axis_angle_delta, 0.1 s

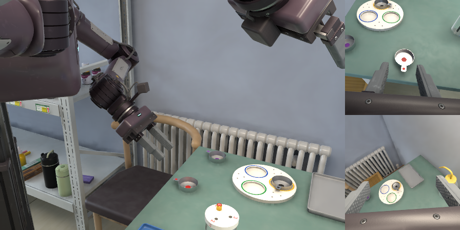R 434 -461 401, 77 32 -56, 27 -95 -17, 110. L 318 -161 89, 59 -51 -63, -66 -75 0, 45. Camera 121 -820 473, 29 88 -38, 95 -31 1

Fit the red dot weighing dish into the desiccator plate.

right position: -0.1 0.1 0.1; rotation: -0.49 -0.86 0.16 0.2
left position: -0.2 -0.7 -1.5; rotation: 0.77 0.63 0.05 0.1
